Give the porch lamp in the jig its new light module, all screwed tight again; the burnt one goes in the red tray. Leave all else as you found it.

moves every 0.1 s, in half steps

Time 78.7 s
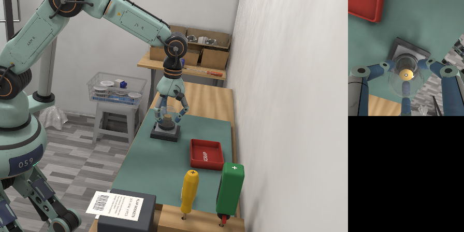C526 R508630516500600500403500522051t500467646i530517646m471517646e424540518

hold
Rt500510497i486491495m512493496
Rt500501500i499500500m501500500
R500498500500504500500t500498500i502501500m498501500
R500498500500516500500t500496500i503501500m497502500
R500498500500552500500t500494500i505503500m495503500
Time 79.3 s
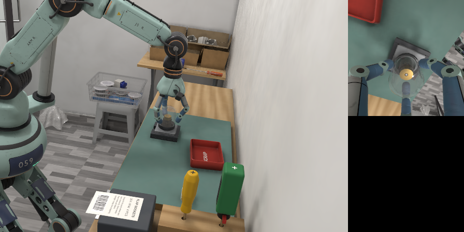C526 R508630516500600500404500527057t500464646i533518647m469518646e424539518

R500498500500590500500t500494500m495503500
R500500500502606499500t500497500
R500502500502610499500t500499500i501501500m498501500
R500500500500610500500
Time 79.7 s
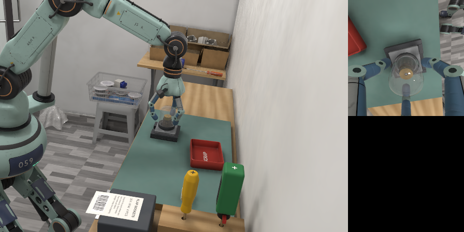C526 R508630516501600500447500585067t500459646i536521647m464521646e424539518

R500500500500610500500
R500500500502610499500
R500500500502610499500
R500500500503610500500
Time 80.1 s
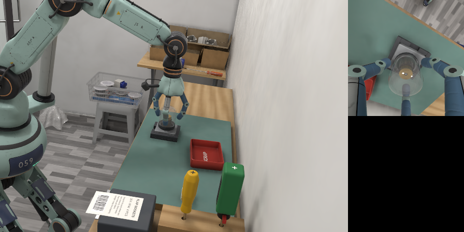C526 R508630516501600500528500596067t500459646i536521647m464521646e424539518

R500502500503610500500
R500500500500610500500
R500500500500612500500
R500500500502610499500
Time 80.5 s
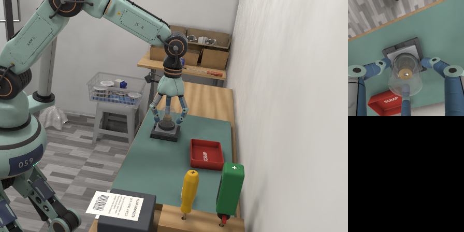C526 R508630516500600500590500544067t500459646i536521647m464521646e424539518

R500500500502608499500
R500500500502610499500
R500500500502610499500
R500500500502610499500
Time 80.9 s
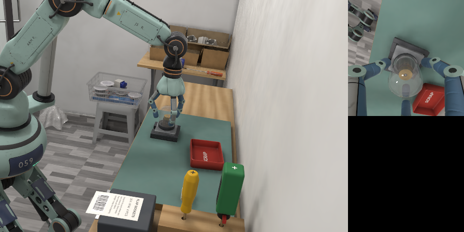C526 R508630516500600500593499464067t500459646i536521647m464521646e424539518

R500500500502612499500
R500500500503610500500
R500500500501608502500
R500500500500610500500
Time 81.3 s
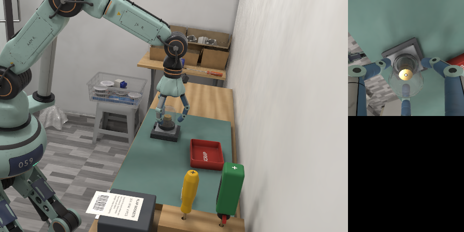C526 R508630516500600500536500407067t500459646i536521647m464521646e424540518

R500500500502612499500
R499498498502610499500
R499500498500610500500
R500500500500610500500
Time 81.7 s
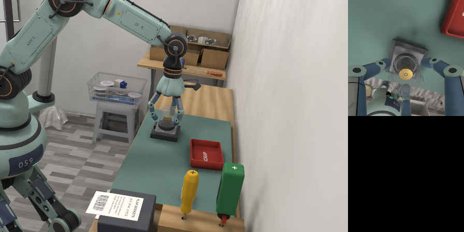C526 R508630515500600500455500411067t500459646i536521647m464521646e424539518

R501500502502610499500
R500500500502610499500
R498500501500604500500
R500500500500564500500
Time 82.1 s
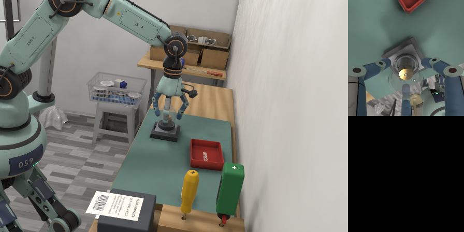C526 R508630516500600500404500471067t500459646i536521647m464521646e424539518

R500500500500522500500
hold
R500500500500500500500
Rt500505500i495497500m505497500
Rt500511500i489494500m510494500
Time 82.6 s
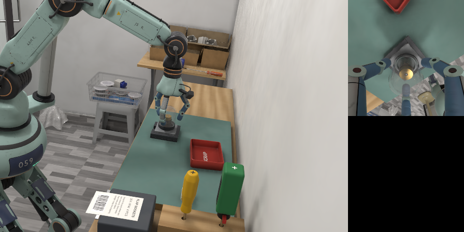C526 R508630516500600500402500481065t500460646i535520647m465520646e424539518

Rt500512500m510494500
Rt500502500i496498499m503498500
Rt500509496i487492494m512493495
Rt500517493i477486489m522487490
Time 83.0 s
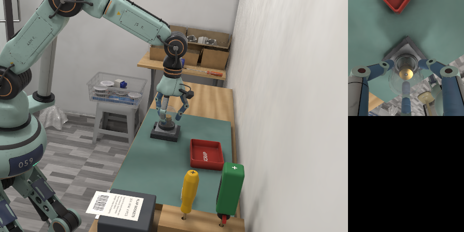C526 R508630516500600500402500481053t500466647i530518647m470517647e424539518

R500500500500492500500t500521492i473484487m526485487
R500498500500454500500
R500498500498412501500
R500498500498394501500
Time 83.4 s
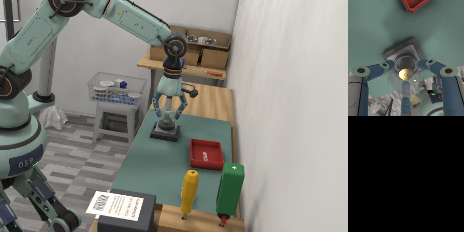C526 R508630516500600500414500449051t500467646i529517646m471516646e424539518

R500498500500390500500
R500498500500388500500
R500498500499390498500
R500498500497390500500
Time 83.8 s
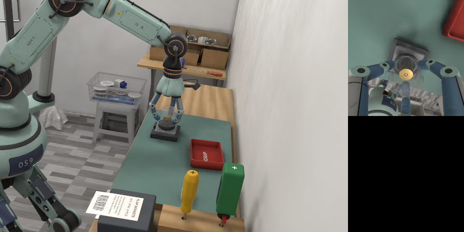C526 R508630516500600500480500402051t500467646i529517646m471516646e424539518

R500500500498388501500
R500500500498388501500
R500498500498388501500i475483488m526487489
R500498500498388501500
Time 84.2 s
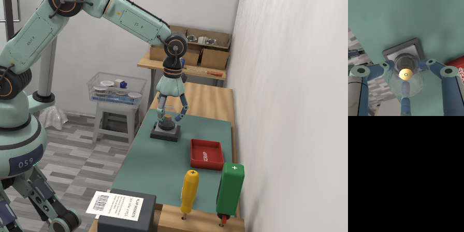C526 R508630516500600500560500420051t500467646i529517646m471516646e424539518

R502500499500390500500
R500500500500390500500
R500498500498390501500
R501498502497390500500
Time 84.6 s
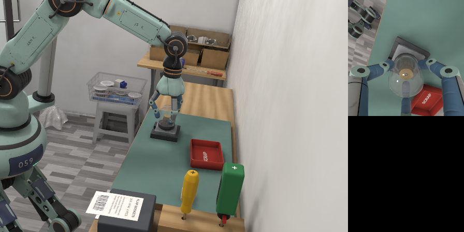C526 R508630516500600500600500491051t500466646i530517646m471517646e424539518

R501500502499390498500
R500498500500388500500
R500500500498390501500
R500500500498388501500
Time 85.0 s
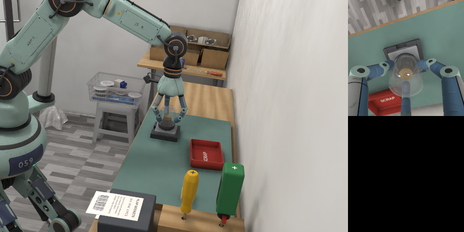C526 R508630516500600500574500567051t500466646i530517646m472517646e424539518

R500498500500390500500
R500498500500390500500
R500498500499388498500
R500498500499388498500
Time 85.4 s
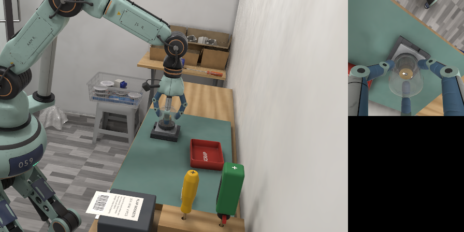C526 R508630516500600500499500600051t500466646i530517646m472517646e424539518

R500498500498390501500
R500500500498390501500
R500500500500390500500
R500498500500390500500
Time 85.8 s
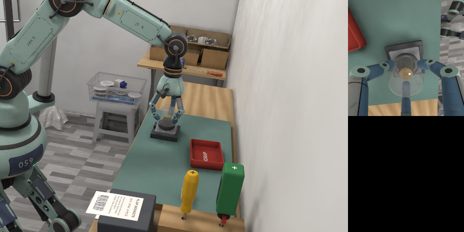C526 R508630516500600500425500567051t500466646i530517646m472517646e424539518

R500498500499396498500
R500498500499434498500
hold
hold
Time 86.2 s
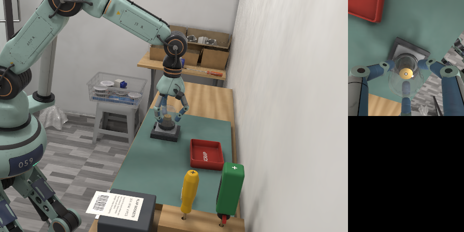C526 R508629516500600500403500523051t500467646i530517646m472517646e424539518

R500500500500500500500
hold
Rt500515495i481487492m519489492
Rt500505499i493495498m507496498
R500498500500502500500t500499500i501500500m499501500
R502498499500504500500t500497500i502502500m497502500
R502500499500514500500t500496500i504502500m496502500
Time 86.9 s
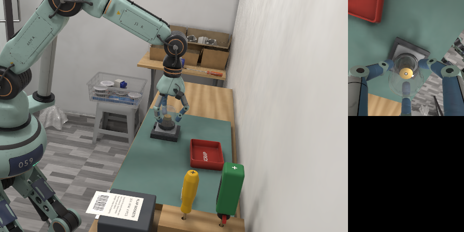C526 R508629516500600500403500524056t500464646i532518646m470518646e424539518

R500500500500552500500t500494500i505503500m494503500
R500500500502590499500t500496500i504502500
R500500500502608499500m497501500
R500500500500610500500i500501500
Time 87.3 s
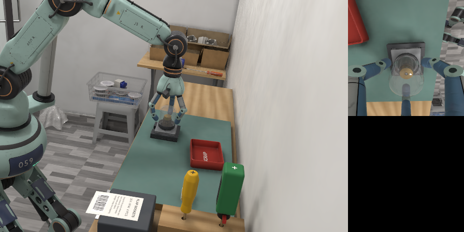C526 R508629516501600500432500573066t500459646i536520646m464521646e424539518

R500500500501610502500
R500500500502610499500
R500500500502610499500
R498500501502610499500
